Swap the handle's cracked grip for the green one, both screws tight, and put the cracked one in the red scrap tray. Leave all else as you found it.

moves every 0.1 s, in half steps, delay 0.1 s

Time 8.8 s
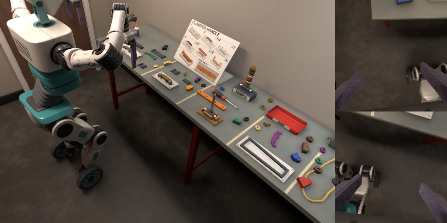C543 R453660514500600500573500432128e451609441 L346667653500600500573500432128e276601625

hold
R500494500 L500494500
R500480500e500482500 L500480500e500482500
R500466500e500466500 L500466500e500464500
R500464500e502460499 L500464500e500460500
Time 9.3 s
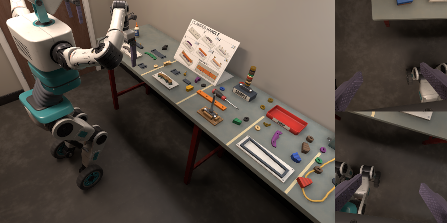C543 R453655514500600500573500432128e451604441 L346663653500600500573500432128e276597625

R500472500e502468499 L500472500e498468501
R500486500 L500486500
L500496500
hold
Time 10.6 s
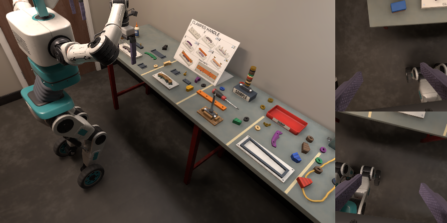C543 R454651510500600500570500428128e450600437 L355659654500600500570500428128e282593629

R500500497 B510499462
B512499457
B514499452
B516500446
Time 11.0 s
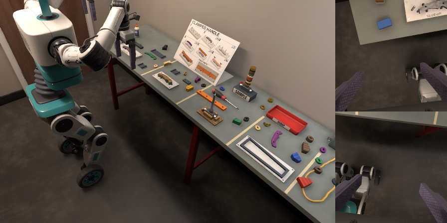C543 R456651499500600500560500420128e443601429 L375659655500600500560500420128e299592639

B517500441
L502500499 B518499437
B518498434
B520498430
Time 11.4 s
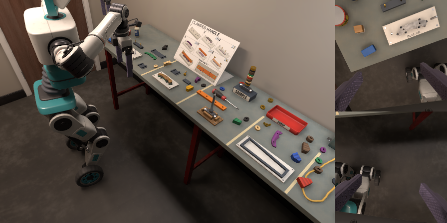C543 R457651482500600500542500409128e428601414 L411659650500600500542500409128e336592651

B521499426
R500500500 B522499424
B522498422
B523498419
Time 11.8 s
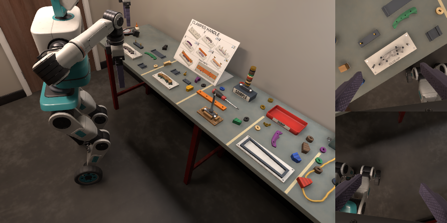C543 R453651462500600500520500402128e409601403 L447659637500600500520500402128e375592655

B523498418
B523498417
L500500500 B523498417
B524499416
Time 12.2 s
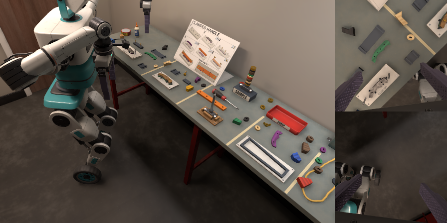C543 R443651442500600500494500400128e386601397 L483659613500600500495500400128e417592649

B524499417
R500500500 B523498418
B523498420
B522498421
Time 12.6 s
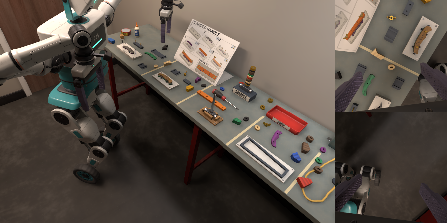C543 R430651426500600500469500405128e363601396 L511659581500600500470500405128e457592633

B521498423
B521499426
B520499430
B519499433
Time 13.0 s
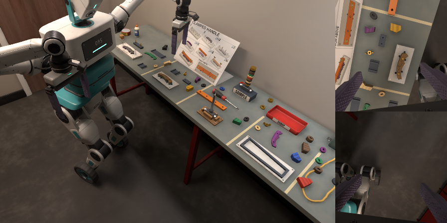C543 R416651416500600500451500413128e347601399 L527659551500600500451500413128e481592616

B518499437
B517499441
B515499446
B514499451
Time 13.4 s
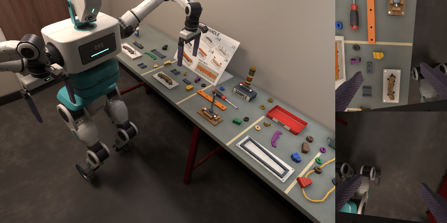C543 R400651408500600500433500425128e326601408 L537659517500600500434500425128e508592587

R500500500 B512500457
B511500462
R501500502 L500500503 B509500467
B508500473
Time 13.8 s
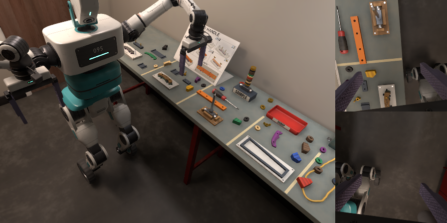C543 R390651405500600500425500434128e317601414 L539659497500600500425500434128e519592570

B506500480
L501500502 B504500486
R502500499 B502500492
hold
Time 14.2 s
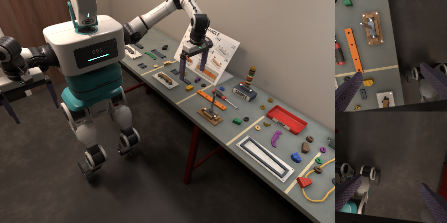C543 R387651405500600500422500437128e314601416 L539659490500600500422500437128e522592564

hold
hold
L501500502
L505498503500498500500
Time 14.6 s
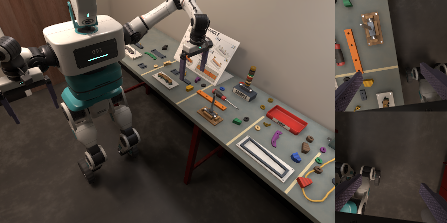C543 R387651405500600500422500438128e314600417 L539659490500600500422500437128e522593563

L513496510499496498500
L521494516497494497500e495500515
L530492522497494497500e493500519
L536490527496492498500e494504524
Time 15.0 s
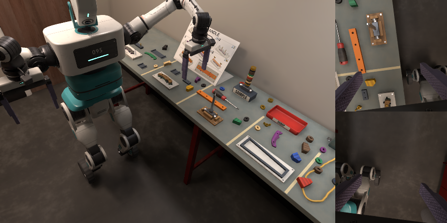C543 R387651405500600500422500438128e314600417 L544658493502600498425500434128e522593566

L541490533495490497500e494508529
L547490539495488497500e492510533
L549492545495486497500e490514535
L550494549495486497500e490516538
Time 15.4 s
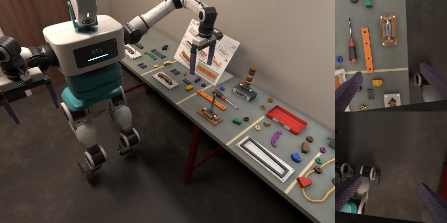C543 R387651405500600500422500438128e314600417 L552656501503600495430498429128e520595572

L550496555493484498500e490520538
L551502559493484498500e491526539
L549510563494486500500e492528536
L546516563493486501500e493534535
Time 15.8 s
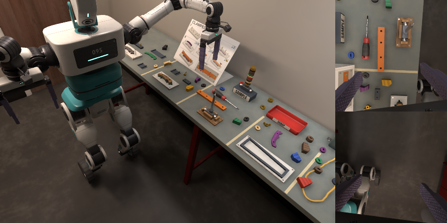C543 R387651405500600500422500438128e314600417 L565656515505599489439494421128e518602583

L543522563493486504500e495540534
L540530558494488505500e496544530
L534540552494492505500e500548524
L528546545494494505500e502546517
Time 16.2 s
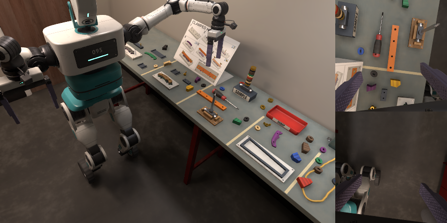C543 R387651405500600500422500438128e314600417 L573663528503598482447486416128e517612589

L524550537495496507500e505550512
L522554529498498507500e510548502
L519558516498500507500e513550497
L515558505498502507500e515548490
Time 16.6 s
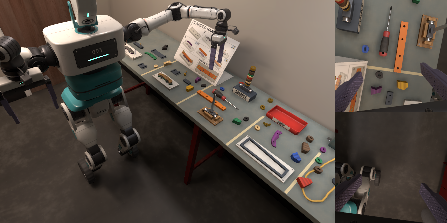C543 R387652405500600500422500438128e314600417 L578673534498598479449481416128e518620591

L513552494498506507500e520542483
L511550488500510506500
L513544481503512503500
Re500500500 L512540477504512502500e522528468
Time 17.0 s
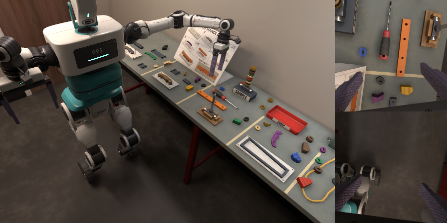C543 R387651405500600500422500438128e314601417 L581684532492597478445477419128e522630587

L511530472504512502500e522516468
L515522469504514499500e524510464
L516516470506516498500e523504462
L518506474507514496500e520500462
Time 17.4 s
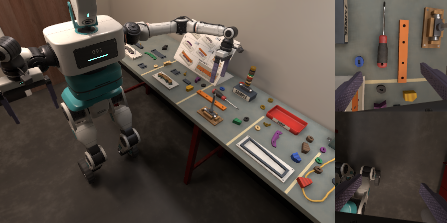C543 R387652405500600500422500438128e314601417 L584691526489598483436480426128e528635577

L518500474509512495500e518494463
L517496477509512492500e517490467
L518488482509512492500e514488470
Re500502500 L518484484508512493500e511484470
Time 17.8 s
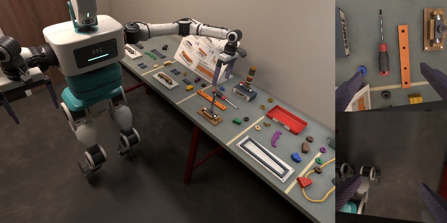C543 R387651405500600500422500438128e314600417 L588690521492599490429488431128e532633569

L520482486508510493500e508484472
Re498500501 L518482490508508493500e507484478
L516482494508506493500e506484479
L515482495506504492500e504486486
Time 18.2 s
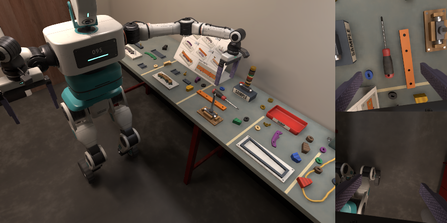C543 R387652405500600500422500438128e314600417 L592686519496600497424495435128e534630564

L512484495505504493500e504490489
L510486497505504496500e502490487
L507492499e501490492
L504496499
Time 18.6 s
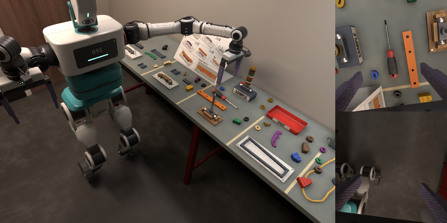C543 R387651405500600500422500438128e314600417 L594683518499600500422499437128e534628562

hold
hold
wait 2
R500500500502502499500
R502502499502508496500
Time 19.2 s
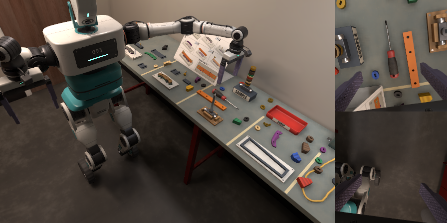C543 R387651405500600500422500438128e314601417 L594683518499600500422499437128e534627561

R503504497502512493500e493510504
R503504497503516492500
R505504496505520488500e485518507
R509506495507524486500
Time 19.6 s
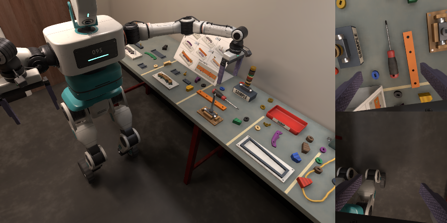C543 R387652404507600503415508448128e311604418 L594683518499600500422499437128e534627561

R510508497510526484500e481530506
R515510495511528482500e481532506 L500500500
R517510496513532481500e483536504
R524510498516534479500e486542502
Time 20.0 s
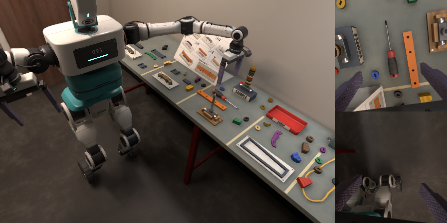C543 R390654403522597508408523469128e307611419 L594683518499600500422499437128e534627561

R531508497519534479500e487546498
R537508500521532479500e492548494
R544506502524532479500e498550489
R551504504526532478500e503552485
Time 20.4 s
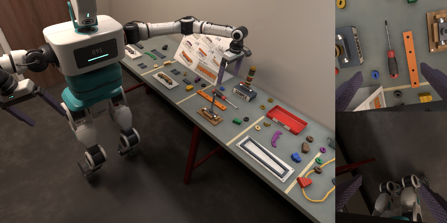C543 R397656403538591515408539495128e306619418 L594683518499600500422499437128e534627561

R558502506529530478500e507548481
R564496511531526481500e516548479
R568496515534524484500e523544472 Le499498498
R572494520534520487500e529536470 Le499498498
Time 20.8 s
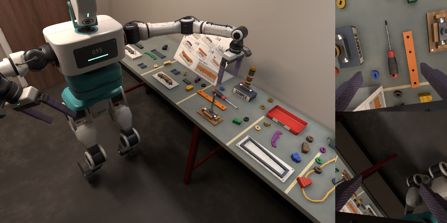C543 R412656406557578526418550529128e309633412 L594682518499600500422499437128e534627561

R573488524532518488500e532528467
R574486528532516491500e539522466
R574486534533512495500e547514462
R574486537531510500500e545502464
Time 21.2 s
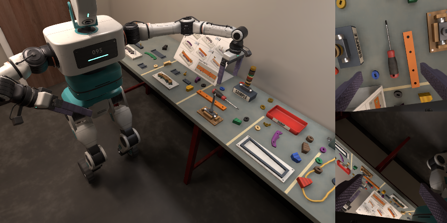C543 R427654411564568536425545548128e316638406 L594683518499600500422499437128e534627561

R569486541527510503500e545494467
R565488542524510506500e549486468
R559492541522508507500e549482471
R552496539519508510500e544476475
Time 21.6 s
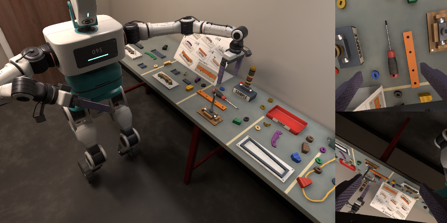C543 R443651422564562546427529562128e330636397 L594683518499600500422499437128e534627561

R547498539516508513500e543470479 Le498500501
R541500536513510512500e541466483 Le498500501
R536504530512510514500e536464487
R531506526507510515500e536460490
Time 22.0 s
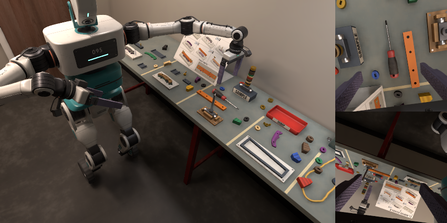C543 R453651430560564548430514570128e340628393 L594683518499600500422499437128e534627561

R525506520506510513500e532460494
R521508516505508512500e526464496
R518508511503508510500e524470498
R513508510503508510500e517476498
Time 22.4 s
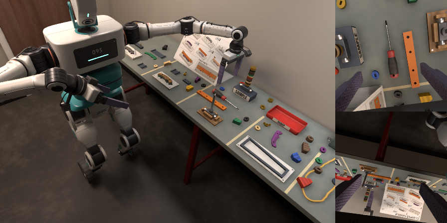C543 R457653433557567547433505574128e345622392 L594682518499600500422499437128e534627561

R511506506502508509500e514474501
R507506505500506506500
R504504502498504504500
R503502500500502503500
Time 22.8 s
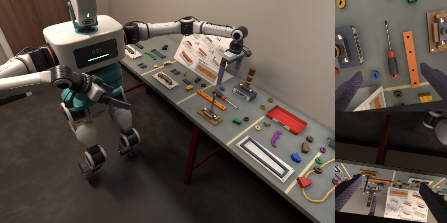C543 R459654435555571544437501578128e349616392 L594683518499600500422499437128e534627561

hold
hold
hold
L500506500502500499460
L500514500502500499460
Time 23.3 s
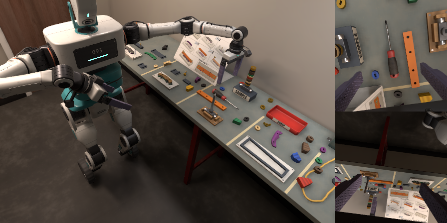C543 R460654434555571544437500578128e349616392 L594683518500600500422500437128e534628561

L502526499500500500460
L502538496499500498460
L502548496499500498460
L502554496500500500464
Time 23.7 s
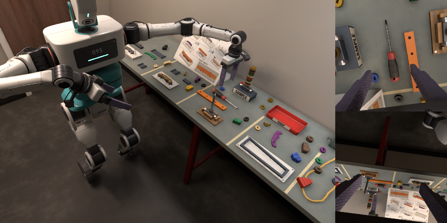C543 R460654434555571544437500578128e349616392 L594690517501600500422500437074e534629562

L503558495
L502558493
L502556496
L502554496e500508497
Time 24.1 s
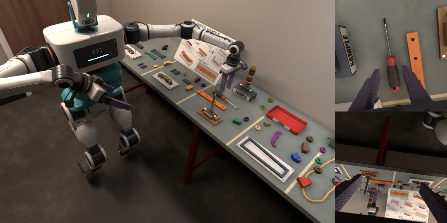C543 R460654434555571544437500578128e349616392 L595704516500600500422500437048e534634560

L502552496
L502546496499498498500
L502540499
L502530499
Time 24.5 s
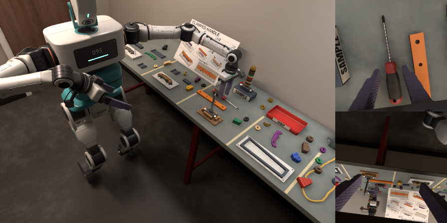C543 R460654434555571544437500578128e349616392 L595713516500600500423500436048e535635559

L502520499
L500512500
hold
hold
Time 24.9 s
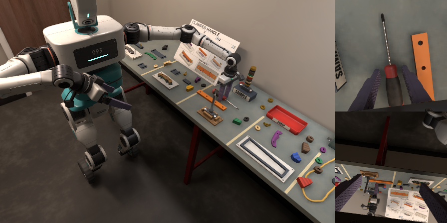C543 R460654434555571544437500578128e349616392 L595717515501600500423500437048e535637559

L500500500
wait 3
R500500500500500500460 L501500502500500500460
R500500500500500500460 L501500502500500500460
R500500500500500500460 L500500500500500500460
R500500500500500500460
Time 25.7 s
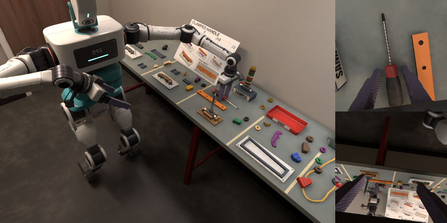C543 R460654434555571544437500578105e349616392 L596717516501600500423500436048e535637559

R500500500500500500462
hold
hold
hold
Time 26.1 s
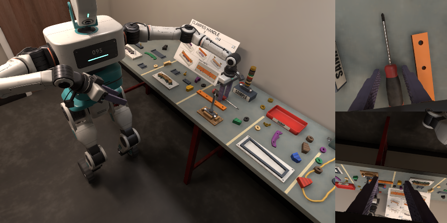C543 R460654434555571544437500578056e349616392 L595717516501600500423501436036e535637559

L500500500500500500464
hold
L500498500
L500492500
L500482500
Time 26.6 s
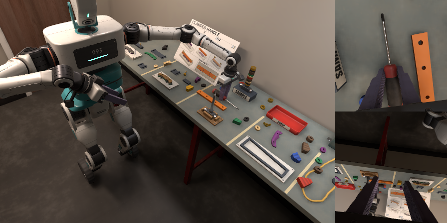C543 R460654434555571544437500578056e349616392 L595717516501600500423501437028e535637559

L500470500
L493460498501498502500
L482454494503494503500
L464454486505488503500
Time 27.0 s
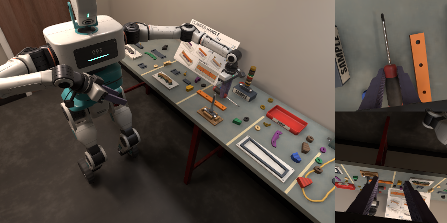C543 R460654434555571544437500578056e349616392 L595711516500600500423500436028e535635560

L444456477507482505500
L426458472508474509500
L410462469509468513500
L402464463510466515500e502486496
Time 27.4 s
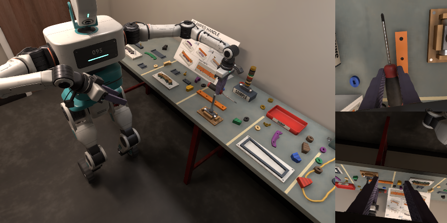C543 R460654434555571544437500578056e349616392 L581700510495600505435501424027e534632562

Re500494500 L401462461509466516500e502486493
L401462461507468515500e501492492
L400466460506466516500e502496490
L400466457506466519500e502496487
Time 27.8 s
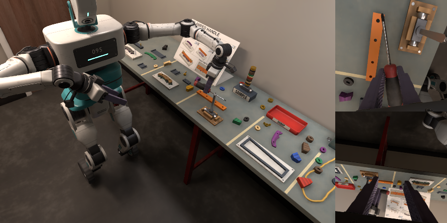C543 R460654434555571544437500578056e349616392 L560692502484598509456501410027e534630561

L400470454506466519500e503494485
L400474449504466517500e504496480
L401478446503466516500e505496478
L401482443502466517500e503498485
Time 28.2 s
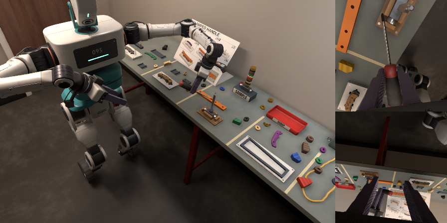C543 R460654434555571544437500578056e349616392 L541687492472596507478501402027e535629558

L401482440500466518500e503500485
L402482442499466520500e503500485
L403482439497466518500
L404482437497466518500
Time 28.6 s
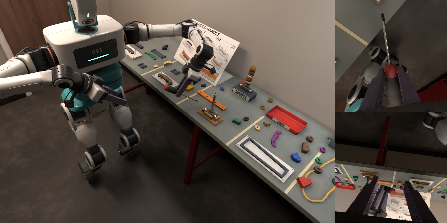C543 R460654434555571544437500578056e349616392 L520683480460592499503500400028e536629554

L404482437497466518500
L404482435494464518500
L407482432493464516500
L407482432492466518500e501496480
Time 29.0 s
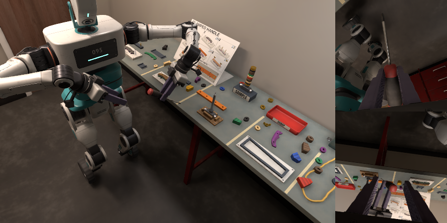C543 R460654434555571544437500578056e349616392 L497678464451586483532500405028e536630549

L409482431492466518500
R501502502 L414482434492468515500
R503506503 L426484442490472513500
R507512508 L442488455491478511500
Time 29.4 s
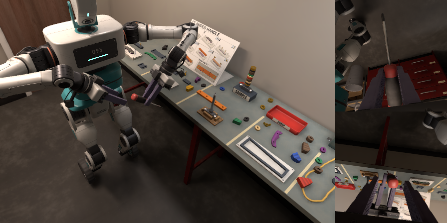C543 R460654435555571544437500578056e349616392 L478675450448579467554500416028e537629543

R513518512 L461492470494484508500
R521526516 L480494483
R528532521
R527532522 L499500498
